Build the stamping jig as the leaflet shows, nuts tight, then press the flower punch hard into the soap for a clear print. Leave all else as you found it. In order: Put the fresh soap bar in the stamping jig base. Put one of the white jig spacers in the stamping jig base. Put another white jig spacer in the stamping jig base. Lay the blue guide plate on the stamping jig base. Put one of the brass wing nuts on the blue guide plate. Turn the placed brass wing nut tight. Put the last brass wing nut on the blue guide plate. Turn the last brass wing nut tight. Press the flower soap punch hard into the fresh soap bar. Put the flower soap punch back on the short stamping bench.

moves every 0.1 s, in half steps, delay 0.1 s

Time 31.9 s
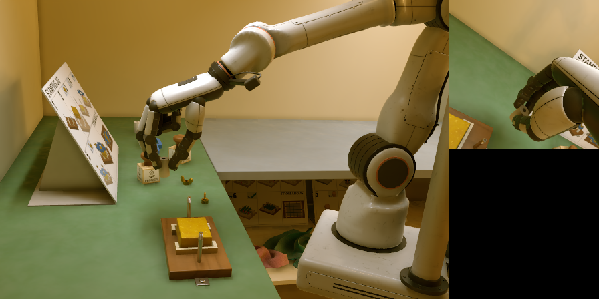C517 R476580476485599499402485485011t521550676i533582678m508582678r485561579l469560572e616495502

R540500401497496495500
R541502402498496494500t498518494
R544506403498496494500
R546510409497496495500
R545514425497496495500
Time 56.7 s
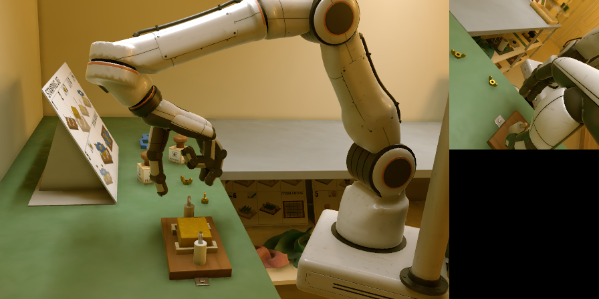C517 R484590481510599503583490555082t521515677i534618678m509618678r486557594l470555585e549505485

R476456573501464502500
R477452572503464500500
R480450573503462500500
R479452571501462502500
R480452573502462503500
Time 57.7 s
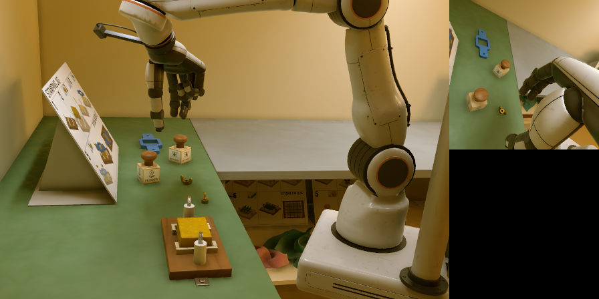C517 R471566520505600506529493596083t521514677i534618678m509619678r486557594l470555585e565497495

R482454576502462503500
R482456576501464502500
R484458578501464502500
R484460578501464504500
R484462578501464504500
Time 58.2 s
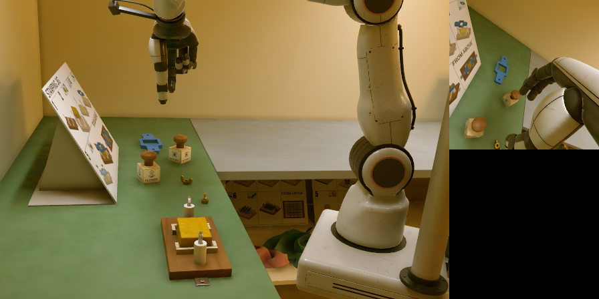C517 R466554540502600506494494600083t521514677i534618678m509619678r486557594l470555585e574494499

R483464580500464503500
R483468583500464503500
R483472583502464503500
R483476583502464503500
R484482585501464504500
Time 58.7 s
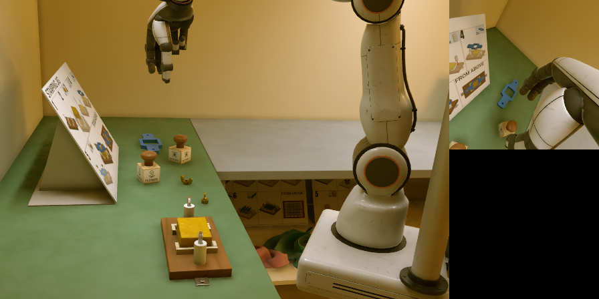C517 R460546562500600505460495592083t521514677i534618678m509619678r486557594l470555585e577494502

R482488589501464504500
R482496589501464504500
R483504588501464504500
R484514585500464503500
R485524584500464503500
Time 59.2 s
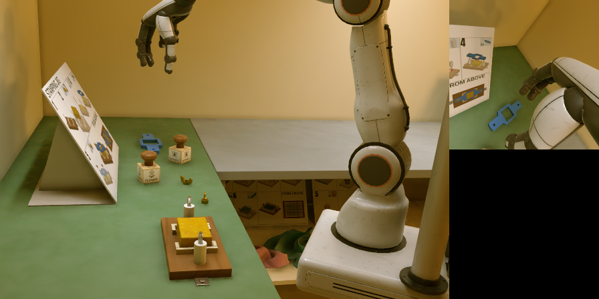C517 R455545585499600503431497572083t521514677i534618678m509619678r486557594l470555585e572495510

R486536581500464503500
R487544575501466504500
R487556568501466504500
R490564559500464503500
R491572550500464500500
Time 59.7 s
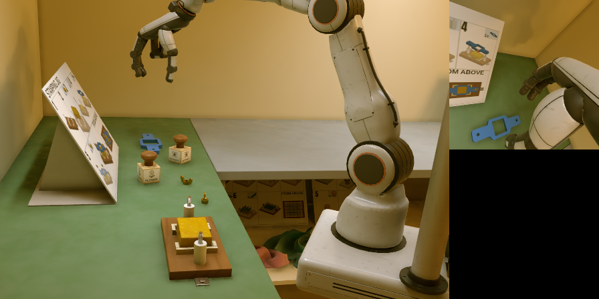C517 R450557604498600502411497545083t521514677i534618678m509619678r486557594l470555585e562501524

R492576545500464500500
R494580536500464503500
R496584530500464503500
R496584522498466501500
R497584517498466501500
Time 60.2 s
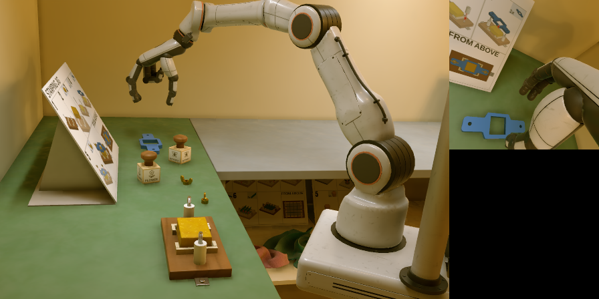C517 R448579615498600501401498511083t521514677i534618678m509619678r486557594l470555585e554512539

R498588511500464500500
R499582508500466500500
R499570506497472500500
R501556502499478498500
R502540499500484500500
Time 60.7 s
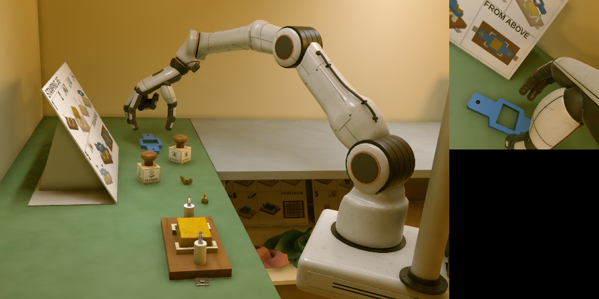C517 R447600618499600500402499480083t521514677i534618678m509619678r486557594l470555585e547525551

R502524499500488500500
R503510500
hold
hold
hold
hold
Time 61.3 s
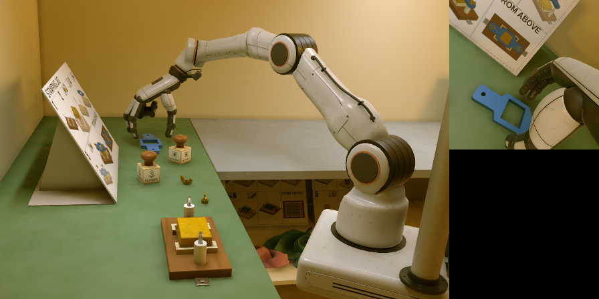C517 R447605618499600500404499474083t521514677i534618678m509619678r486557594l470555585e545530554

R500498497
R499496496
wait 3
R503500498
R502504496
R500508497
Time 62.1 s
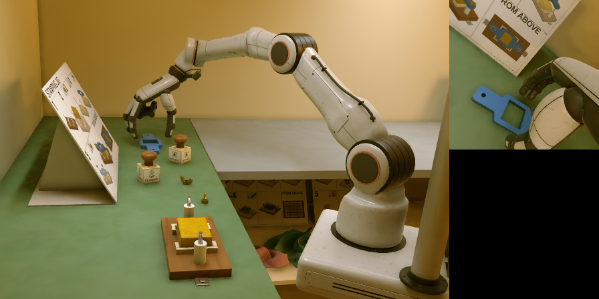C517 R447605617499600500404499474083t521514677i534618678m509619678r486557594l470555585e545529553

R499510496
R501510494
R501508494
R499506496
R499508496
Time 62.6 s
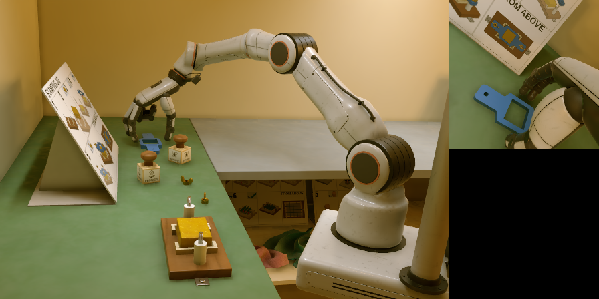C517 R447608616499600500404499474083t521514677i534618678m509619678r486557594l470555585e545529553

R502510496
R502510496
R500508497
R500508497
R502498499
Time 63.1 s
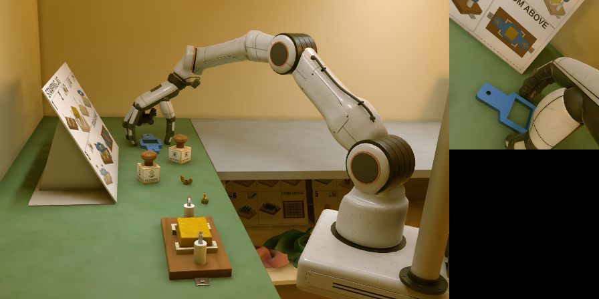C517 R446611616499600500404499474084t521514677i534618678m509619678r486557594l470555585e545530553

hold
Rm500501500
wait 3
Rt500501500i500499500m500499500
Rt500505500i500494500m500495500
R502500499
Rt500505500i500495500m500495500
R502502499t500505500i500495500m500495500
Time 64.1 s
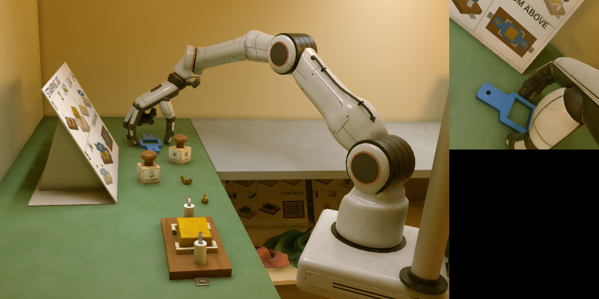C517 R447611616499600500404499474076t521517677i534613678m509615678r486557594l470555585e545530553

Ri500495500m500495500
Rt500505500m500495500
Rt500505500i500496500m500495500
Ri500496500m500495500
Rt500505500i500496500m500495500
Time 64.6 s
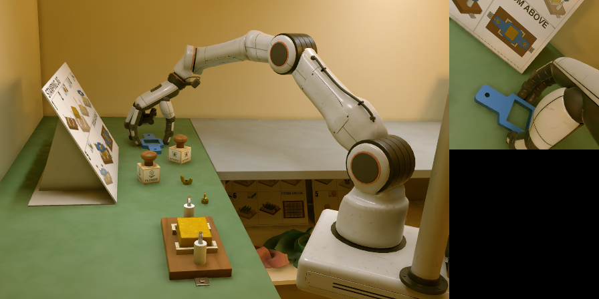C517 R447611616499600500404499474067t521519677i534607678m509608678r486557594l470555585e545530553

Rt500501500i500501500m500499500
Rt501511499i500497500m500496499r500500498l500501498
Rt501521497i499492499m500492498r500500496l501500496
Rt502528496i499488498m499489497r500500496l501501496
Rt502525496r500500496l501501496
Rt502527496i499487498m499486497r500500496l501501496
Rr500500496
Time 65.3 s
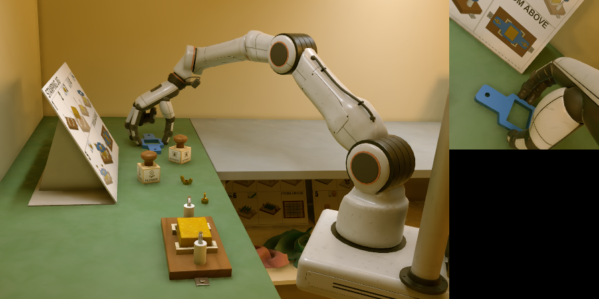C517 R447611616499600500404499474062t521522676i534606678m509606678r486557589l470556580e545530553

Rr500501496l500501497
Ri499487498r500501496l500501497
R502498499
R500488497r499501496l500501497
R500472497
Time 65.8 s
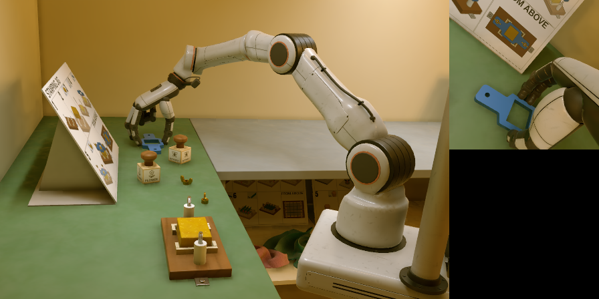C517 R446611616499600500404499474062t521522677i534605678m509605678r486558583l470558575e545530553

R501452487
R502442474t501527495m500487496r500502499l500501499
R503436452
R505436428500502500500
R511442411r499502499
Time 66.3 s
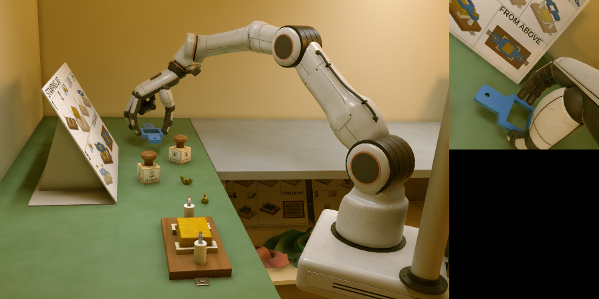C517 R447599611499600500404499474062t521522677i534605678m509605678r486560580l469559573e547523548

R515454406
R517462402
R517468402499500498500
R520472400499502498500
R520476400
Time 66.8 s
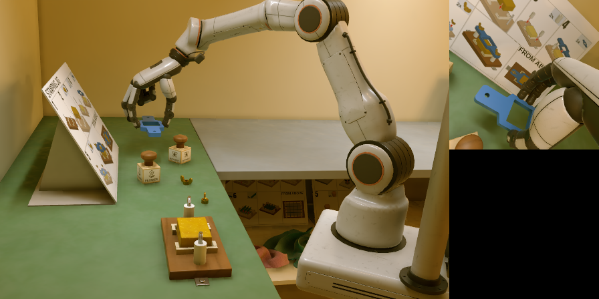C517 R450588585498600500403498475062t521522677i534605678m509605678r485561579l469560572e557506530

R522480399
R525482400
R526484401
R526486401497502500500
R526488398
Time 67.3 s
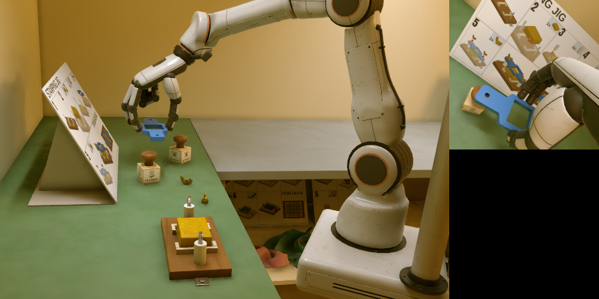C517 R456583558499600501403499476062t521522677i534605678m509605678r485561579l469560572e571496513

R527490400
R529492402499500498500
R530494400
R531494402500500500500
R531496402
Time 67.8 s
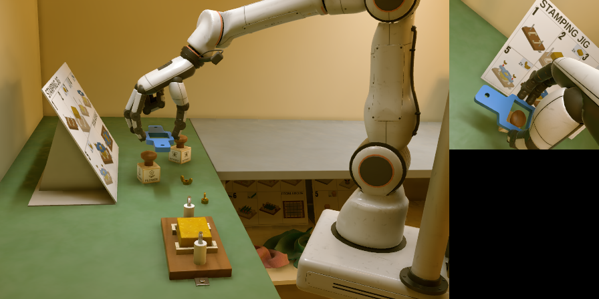C517 R464581530499600500403499478062t521522677i534605678m509605678r485561579l469560572e587492501

R533496401497500500500
R533498404497502500500
R534500403
R534500403
R534502403
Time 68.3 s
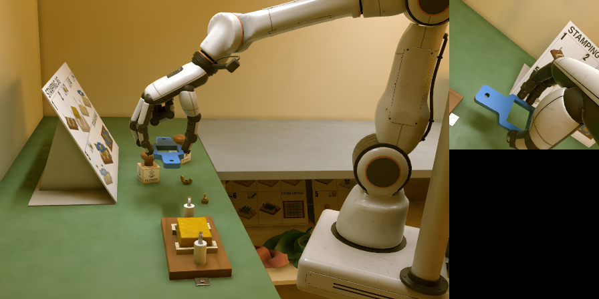C517 R473581503499600501402499479062t521522677i534605678m509605678r485561579l469560572e603493496

R536504401497500500500
R535506404
R537508403
R538510405497500500500
R539512406497502500500
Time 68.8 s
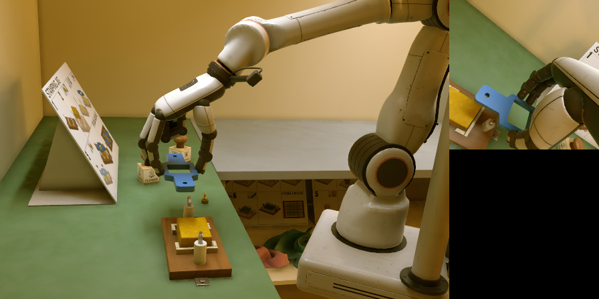C517 R482583477499600501402499480062t521522677i534605678m509605678r485561579l469560572e614495501

R536516416
R529516430
R520518449
R511518468
R507514483
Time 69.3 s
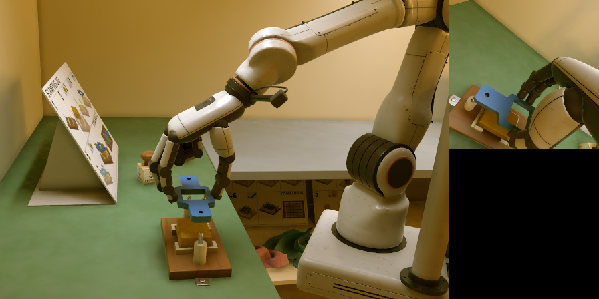C517 R491587456499600501402499481062t521522677i534605678m509605678r485561579l469560572e614495508

hold
hold
hold
hold
hold
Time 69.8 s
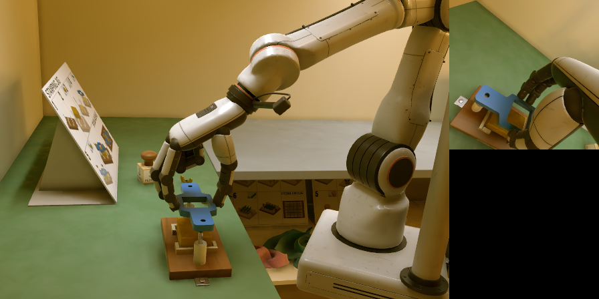C517 R492589453499600500402499481062t521522677i534605678m509605678r485561579l469560572e613495508

R500500503
R498500504
hold
R501498502
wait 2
R500504500500502500500
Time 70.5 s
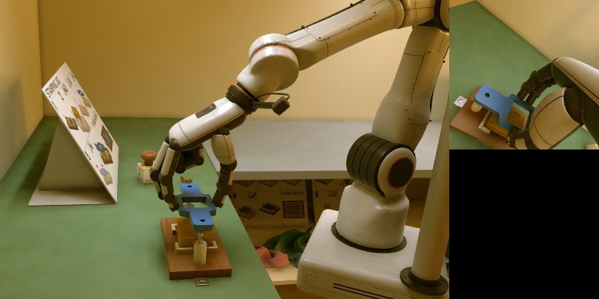C517 R491590454499600500402499481062t521522677i534605678m509605678r485561579l469560572e613495508

R500508500
R500510500500502497500
R500510500
R500510500
R501510502
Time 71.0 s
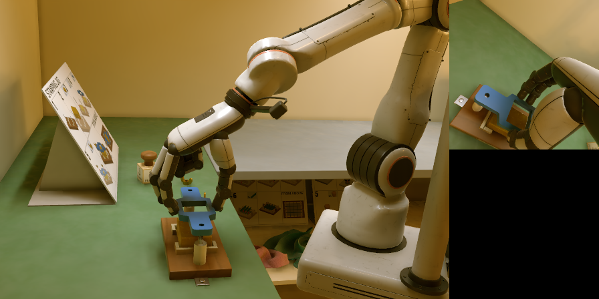C517 R491592453501600500402501482062t521522677i534605678m509605678r485561579l469560572e611495507

R501508502
R501508502
R501510502
R500510503
R500510503
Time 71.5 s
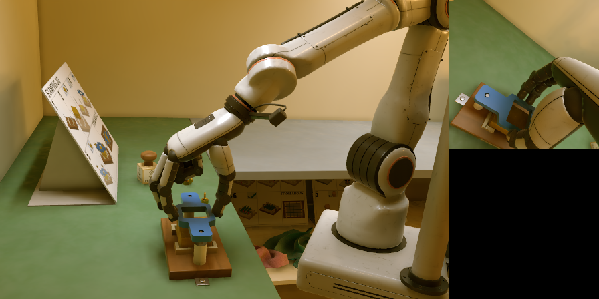C517 R491595453501600500402501482062t521522677i534605678m509605678r485561579l469560572e610494507

R501510502
R503510500
hold
hold
hold
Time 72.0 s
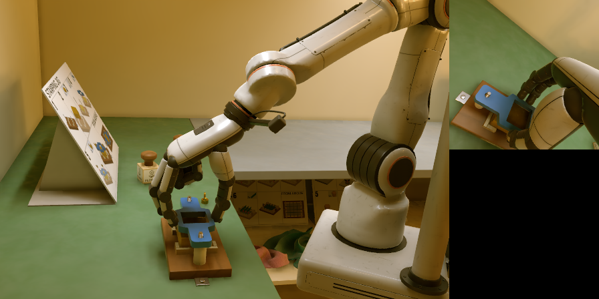C517 R491597453500600500402500482062t521522676i534605678m509605678r485561579l469560572e609494506

R501502502t501522497i499490498m500490497
Rt500508499i500496499m500496499
Rt500499500i500501500m500501500
Rt500499500i500501500m500501500
Rt500499500i500502500m500502500
Rt500498500i500502500m500502500
Rt500496500i500506500m500506500r500499501l500499501
Rt500491500i500512500m500511500r501496504l501497504
Rt500494500i500510500r500497509l502496506
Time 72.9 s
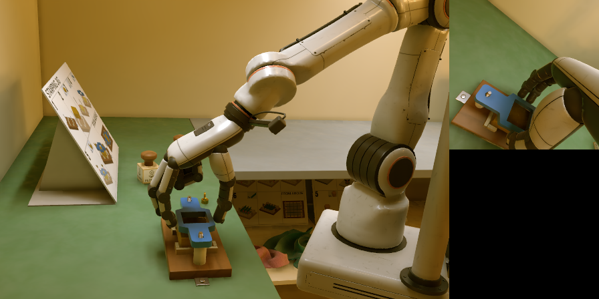C517 R491598453501600500402501482073t521517677i534611678m509611678r485560580l468559573e609494506

Rt500498500r500500507l501498507
Rr500499504
Rr500500503l500500503
R500496503r500500503l501500502
R500480503r500500503l501500502
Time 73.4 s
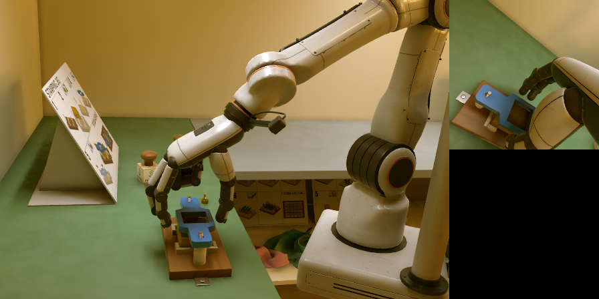C517 R491598453501600500402501482084t521513677i534619678m509619678r486557589l469556581e609494506

R501464502r500500503l501500503
R500470500r500500503
Rr500500502
hold
R501500502
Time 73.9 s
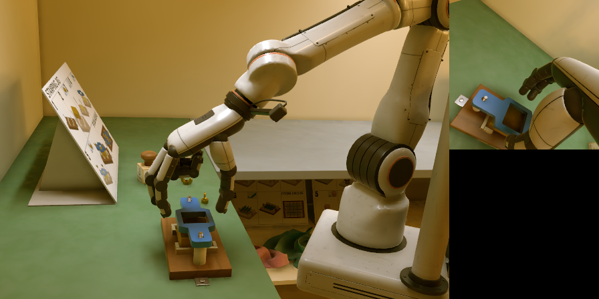C517 R491593453501600500402501482084t521513677i534619678m509619678r486558593l470556584e610495507

hold
Rt501498501i499504501m499495498
Rt500489502i495513502m498471486
Rt500479500i492518501m498450460
Rt500476498i491523498m500452438
Rt500482497i492517496m501473450
Ri497509497m501493470
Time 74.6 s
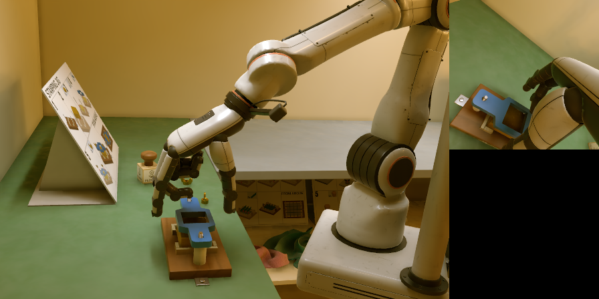C517 R491593453501600500402501482089t521494677i526639679m507569637r486558593l470556584e610495507

Ri498502499m501499488
hold
R501496502t501502501i499499500
R501476502500492500500t500507501i499493500
R500450503500484500500t500511501i499489500
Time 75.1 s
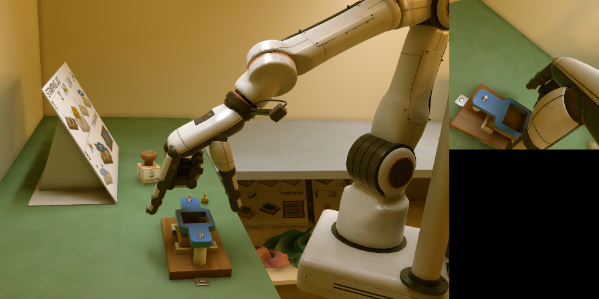C517 R491593453501600500402501482097t521485675i522644678m509562606r486558593l470556584e611495507

R500426503500476500500t500514501i500491499
R500416500500472500500i500491500
R500410500499470498500i500488500
R500410500500468497500t500503498i500488500
R501412502500468497500t500508500i500489500
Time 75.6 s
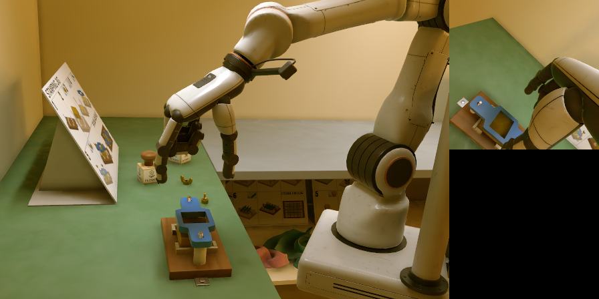C517 R491573453500600500408500460072t521501677i521627678m509562605r486558593l470556584e616496507

R501412504499470498500t500511500i500489500
R502414513499470498500t500511500i500488500
R504426527499470498500t500510500i500488500
R505472548499470498500t500510500i500495500
R506524564500470497500t500510500i500495500
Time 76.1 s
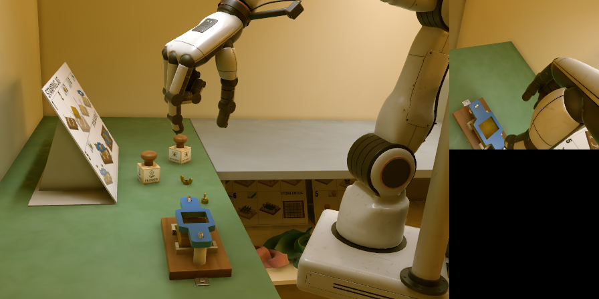C517 R492550456499600501424500435049t521514677i521608678m509562605r486558593l470556584e615495503

R507556569499468496500t500510500i500496500
R507564566499470496500t500511500
R506568567500470497500t500504499i500493499m500500499
R506566564500470497500t500501500i500499500m500501500
R505568563502470496500t500501500i500499500
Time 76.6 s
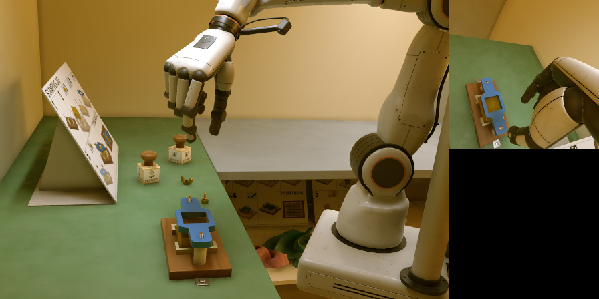C517 R493562473499600500446499416031t521529677i522602678m509561605r486558593l470556584e610494497

R506568564502470496500t501511499i501492499m500500498r500500498l500500498
R508568563502470496500t500502500i500501500m500500501r500500501l500500501
R508568563500468497500t499500500m500500501l500500501
R505568563500468497500t499496501
R506568564502470496500i499502500
